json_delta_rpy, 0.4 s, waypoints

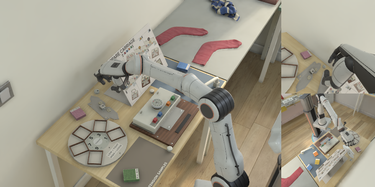R 660 -405 166, 16 -17 -97, 93 -31 21, 18, tips 24 39 155, 24 95 157, 9 62 105, -14 57 94, -30 55 84. Base. Camera 277 847 1391, 12 -71 -70, -98 -19 1

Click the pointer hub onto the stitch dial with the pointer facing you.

{"arm": {"position": {"x": 92.2, "y": -14.6, "z": -20.4}, "rotation": {"roll": -1.3, "pitch": 2.5, "yaw": -25.7}, "thumb": {"thumb_x": 0.0, "thumb_y": -0.4, "thumb_z": 0.0}, "index": {"index_x": -0.1, "index_y": -0.1, "index_z": 0.0}, "middle": {"middle_x": -0.8, "middle_y": 0.2, "middle_z": -0.2}, "ring": {"ring_x": -0.1, "ring_y": 0.2, "ring_z": 0.0}, "little": {"little_x": -0.4, "little_y": 0.0, "little_z": 0.1}}, "base": {"forward": -0.1, "left": -0.2, "turn_left": 0.0}}
